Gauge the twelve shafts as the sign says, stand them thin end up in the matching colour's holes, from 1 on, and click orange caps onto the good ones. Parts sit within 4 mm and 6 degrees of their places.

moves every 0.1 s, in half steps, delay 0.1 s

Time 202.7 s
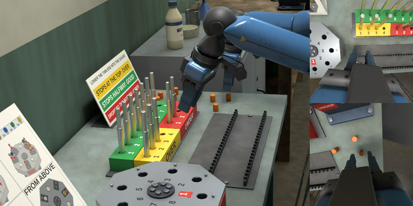C521 R554657668486599504532500595038e622587614 L512620543465591520550500587027e607587510

hold
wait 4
R500508500
R500518500
R500534500
R500542500
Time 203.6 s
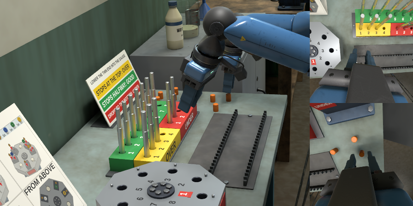C521 R554661668486599504532500595038e621587615 L512620543465591520550500587027e607587510

R502536499
R500522500
R500510500
hold
hold
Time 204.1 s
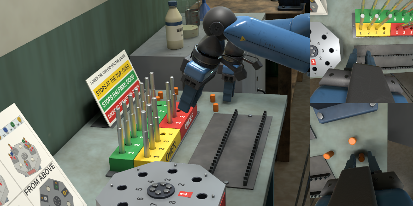C521 R554667668486599504532500595038e620587615 L512620543465591520550500587027e607587510

R502500499502498499462
hold
R500500500500500500500
hold
hold
hold
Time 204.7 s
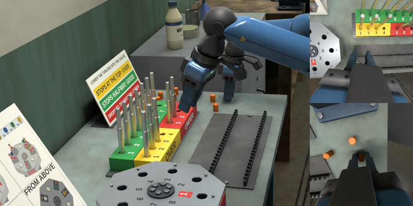C521 R554667668487599505532500595017e621587615 L512620543465591520550500587027e607587510

R500498500
R500488500
R499476498
R489462491
R474448479500498500500
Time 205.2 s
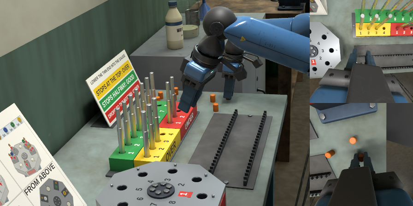C521 R554663668487599505532500595017e621587615 L512620543465591520550500587027e607587510

R456444464
R442446452500496500500
R433446444
R430448441498496501500
R428448442498494501500
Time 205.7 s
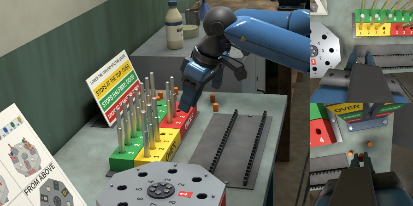C521 R540648656487599505529499596017e618588618 L512620543465591520550500587027e607587510

R429448439
R429448439498496501500
R430448441498494501500
R428448442
R428448442499496498500
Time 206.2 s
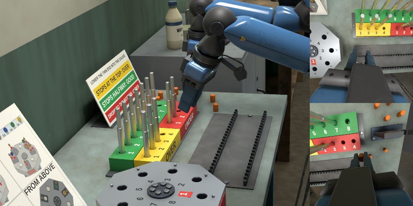C521 R520634640486599504525500597017e604587621 L512620543465591520550500587027e607587510

R430448441500494500500
R430448441
R430452441498496501500
R429456439498494501500
R427468438
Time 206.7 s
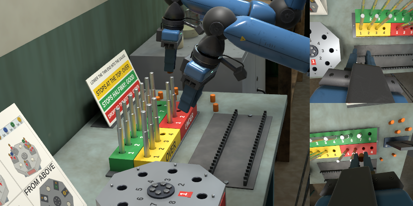C521 R500621624486599503521500598017e584582619 L512620543465591520550500587027e607587510

R425482439500496500500
R433494444500496500500
R447500455
R468508473498498501500
R486510490
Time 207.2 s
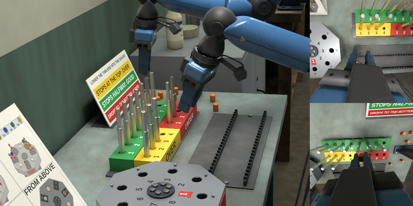C521 R483618609487599503518500598017e569574614 L511620543465591520550500587027e607587510

R497510499
R502506499
R503504501
hold
hold
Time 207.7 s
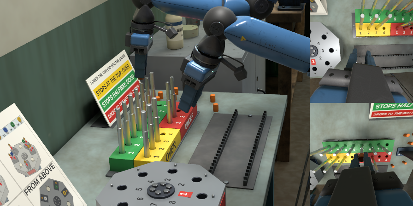C521 R482620608486599502517500599017e569574614 L512620543465591520550500587027e607587510

hold
R500500500
hold
hold
R500504500
R498510501
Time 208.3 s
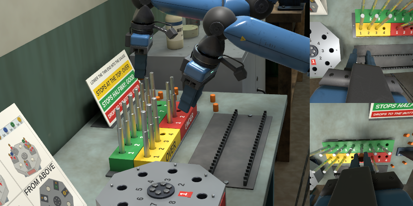C521 R482620608486599502517500599017e569574614 L512620543465591520550500587027e607587510

R498518501
R498524501
R498526501
R500530500
R502544499
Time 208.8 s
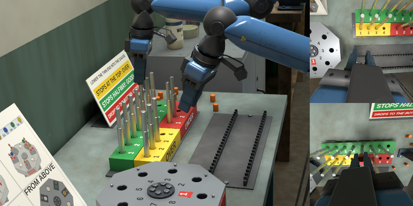C521 R482626608487599502517500599017e569574614 L512620543465591520550500587027e607586510

R496540501
R498534501
R501544502
R501546502
R501542502
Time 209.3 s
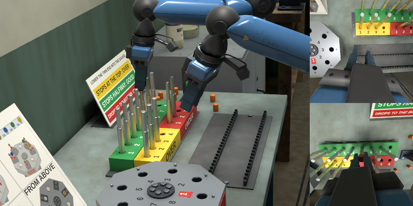C521 R481630608484599502517500599018e569574614 L513619542464591521550500587027e607586510

R501524502
R501510502
R501500502
R501492502
R501490502
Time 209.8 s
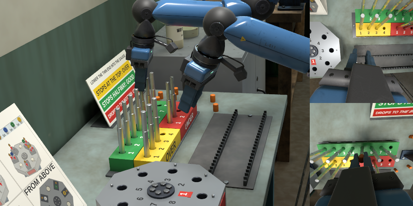C521 R481630609486599502517501599017e570575614 L511620543465591520550500587027e607587510

R500488500
hold
hold
hold
hold
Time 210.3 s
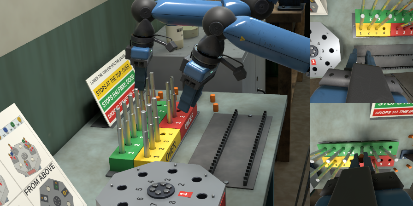C521 R481629609486599502517500599017e569574614 L511620543465591520550500587027e607587510

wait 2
R502498499
R502502499502500499515
R502506499
R502510499
hold
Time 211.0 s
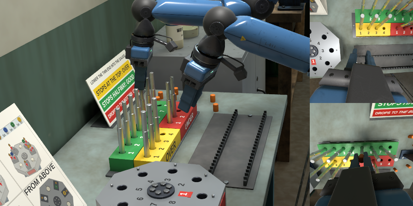C521 R481629608486599502517500599018e569574614 L512620543465591520550500587027e607586510

R500502500
R500486500
R503472503
R516460516501500502500
R532456532501502504500
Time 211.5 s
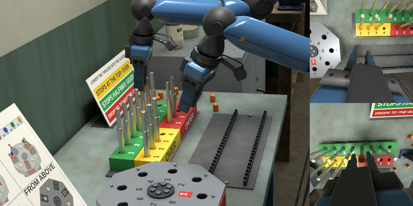C521 R482626609486599503517500599032e570575615 L511620543465591520550500587027e607587510

R552474554502504506500
R566500571503504509506
R572522575503504509500
R570536576503504509500
R567546573503504509500
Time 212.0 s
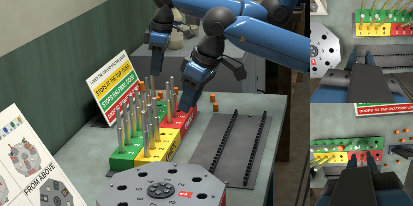C521 R499626628478597506521499598032e591584620 L512620543465591520550500587027e607587510

R566550571503504509500
R568552570503504509500
R568552570503506509500
R568552570501506504500
R568552570499506498500
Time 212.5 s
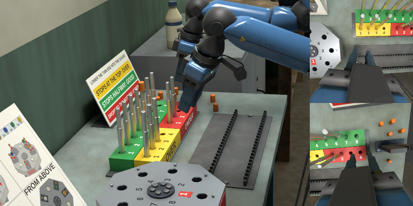C521 R516638645471595508525499597038e612587620 L511620543465591520550500587027e607587510

R570552569498506494500
R572552569497506492500
R568552566497506492500
R563548561499506492500
R547534545499506492500
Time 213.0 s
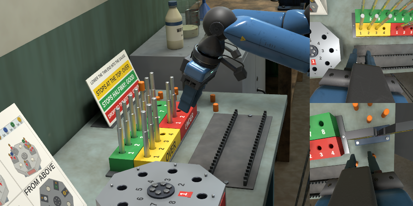C521 R536654665477597507530500595038e617588619 L512620543465591520550500587027e607587510

R529520528
R513510515
hold
hold
R500498500
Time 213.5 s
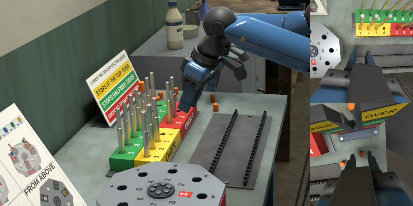C521 R540657669479597507532500595038e617588619 L512620543465591520550500587027e607587510

hold
hold
hold
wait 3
R500508500
R500520500
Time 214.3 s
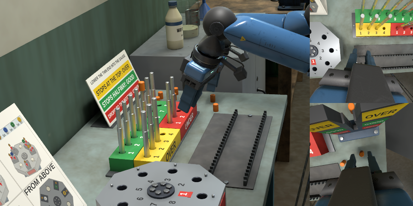C521 R540658670479597507532500595038e617588619 L512620543465591520550500587027e607587510

R500534500
R501542497
R501536497
R500524500
R500510500
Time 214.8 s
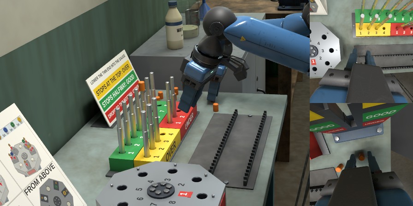C521 R540667669479598507532500595038e615588620 L511620543465591520550500587027e607587510

hold
hold
R500500500499500498462
hold
hold
hold
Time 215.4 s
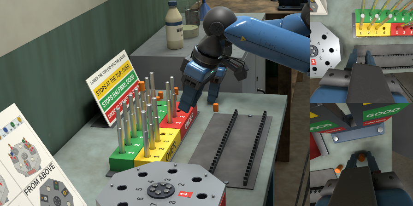C521 R540667669480598507532500595021e615588620 L512620543465591520550500587027e607587510

hold
hold
R500492500
R500482500
R494466494
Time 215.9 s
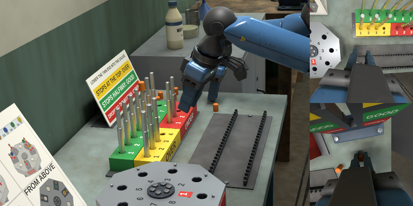C521 R540665669480598507532500595017e615588620 L512620543465591520550500587027e607587510

R484448482
R466438469498498501500
R449436454498494501500
R439434444500494500500
R433434440500494500500
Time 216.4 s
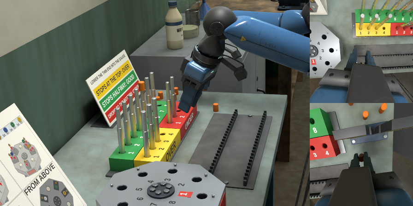C521 R528647658479598507529499596017e613588620 L512620543465591520550500587027e607587510

R433436440498494501500
R433436440498494501500
R433436440500494500500
R433436440500494500500
R433436440498494501500
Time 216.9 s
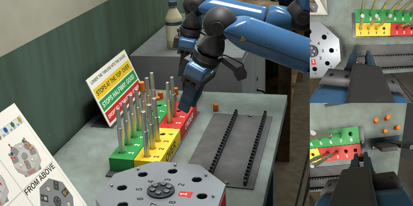C521 R511631643479598506524499597017e601586622 L512620543465591520550500587027e607587510

R433438440
R433444438500494500500
R430454435500494500500
R432470436498494501500
R437486443
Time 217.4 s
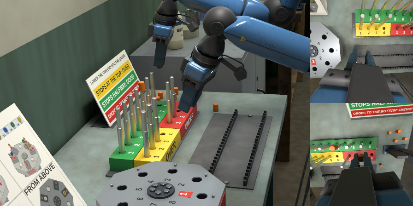C521 R493618626479598504519500598017e582581620 L511620543465591520550500587027e607587510

R454500458500496500500
R476510479
R491512492
R497508499
R500504500
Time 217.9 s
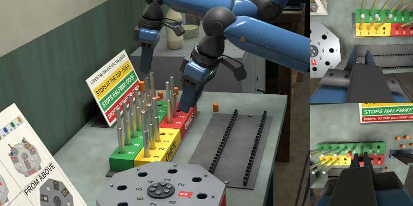C521 R486619620479598504517500599017e576578618 L511620543465591520550500587027e607587510

hold
hold
hold
hold
R503500501
hold
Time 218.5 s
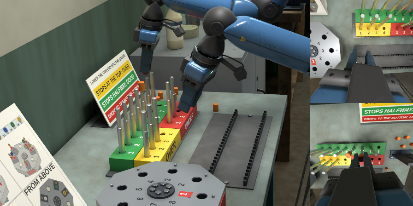C521 R486620620479598504517500599017e577578618 L511620543465591520550500587027e607587510

hold
R500500500
R500502500
R500506500
R500512500
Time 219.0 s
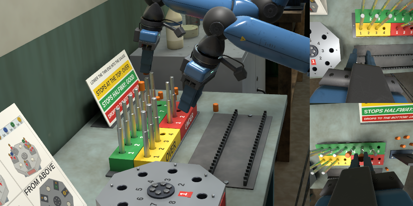C521 R486620620479598504517500599017e577579618 L511620543465591520550500587027e607587510

R502518499
R502522499
R502526499
R500530500
R500532500
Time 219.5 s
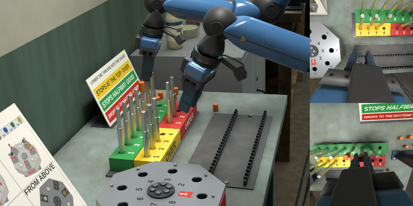C521 R486627620479598504517500599017e578579618 L512620543465591520550500587027e607587510

R501530502
R503530501
R503536501
L494502502
R503530501
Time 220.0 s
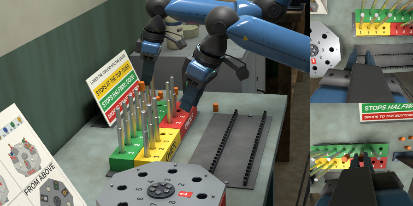C521 R486628620477597504517500599017e578579618 L513619542464591521550500587027e607586510

R503518501
R503506501
R503496501
R503490501
hold
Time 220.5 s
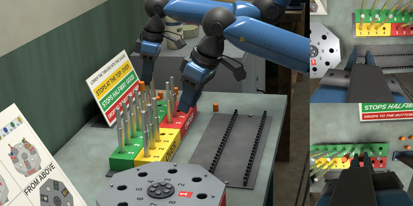C521 R486628620478598504517500599017e578579618 L511620543465591520550500587027e606587510

hold
hold
R502496499
hold
hold
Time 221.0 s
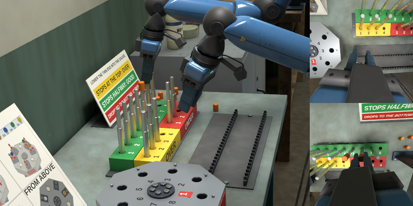C521 R486627620478598504517500599017e578579618 L511620543465591520550500587027e607587510

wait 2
R502500499
R502504499500500500515
R500506500
R501506502
hold
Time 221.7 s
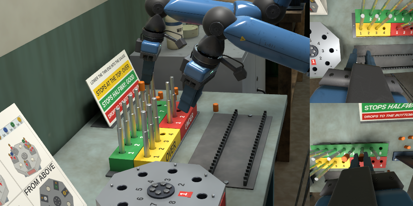C521 R486628620478597504517500599024e578579618 L511620543465591520550500587027e607587510

R502500499
R502490499
R502478499
R510464505500506500500
R523456511500512500500
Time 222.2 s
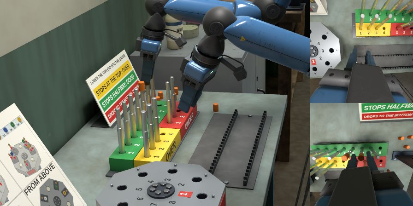C521 R486625620478598504518500598032e579579618 L511620543465591520550500587027e607587510

R544474523499520498500
R562498534499530498506
R570520538500536500500
R569536536500536500500
R566548535500536500500
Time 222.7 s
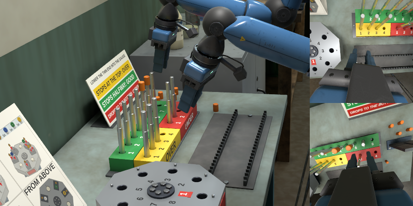C521 R501624628480598509542500591037e592584620 L511620543465591520550500587027e607587510

R564554533500536500500
R562554534502536499500
R562554534502536499500
R564554533500538500500
R566554533500538500500
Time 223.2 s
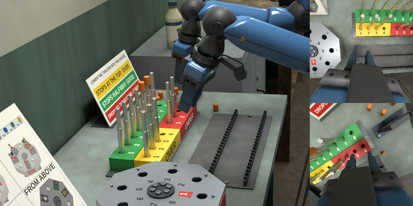C521 R518638637484598515570500571038e608587620 L511620543465591520550500587027e607587510

R564554533500536500500
R564552533500536500500
R563552531500536500500
R556548528500532500500
R541534520500522500500
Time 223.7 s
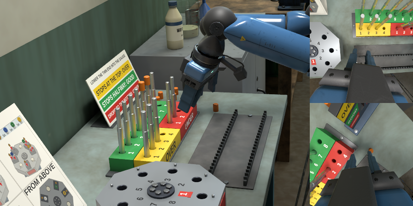C521 R537654647491598519591501540038e620588618 L511620543465591520550500587027e607587510

R525520513502514499500
R513508506502508499500
hold
R500500500
hold
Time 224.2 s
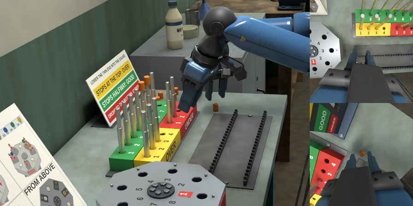C521 R540657648492598521594500534038e622587617 L511620543465591520550500587027e607587510

R500500500
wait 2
R500508500
R500520500
R502534499
R502542499
R500536500
